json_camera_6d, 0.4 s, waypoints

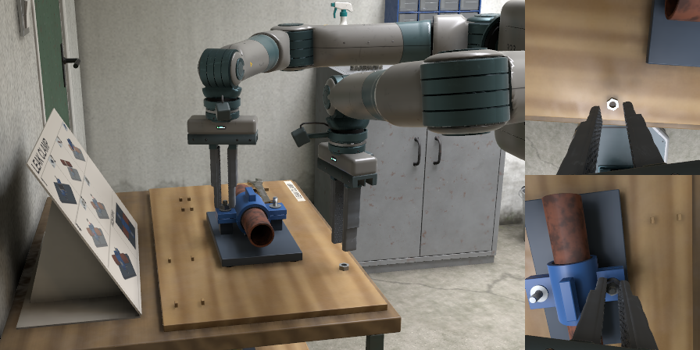R -73 50 1386, 1 96 29, -100 -1 8, 16. L 145 115 1263, 0 96 29, -38 -27 88, 29. Base. Camera 1342, -1 -96 -29
{"right": {"position": [-0.073, 0.050, 1.386], "rotation": [-0.078, 0.286, -0.955, -0.997, -0.011, 0.078], "gripper": 0.016}, "left": {"position": [0.145, 0.115, 1.263], "rotation": [-0.924, 0.116, -0.365, -0.383, -0.267, 0.884], "gripper": 0.029}, "base": [0.000, 0.000, 0.000]}

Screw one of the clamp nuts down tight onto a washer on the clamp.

{"right": {"position": [-0.073, 0.048, 1.386], "rotation": [-0.041, 0.287, -0.957, -0.999, 0.001, 0.043], "gripper": 0.031}, "left": {"position": [0.145, 0.115, 1.263], "rotation": [-0.924, 0.116, -0.365, -0.382, -0.268, 0.884], "gripper": 0.029}, "base": [0.000, 0.000, 0.000]}
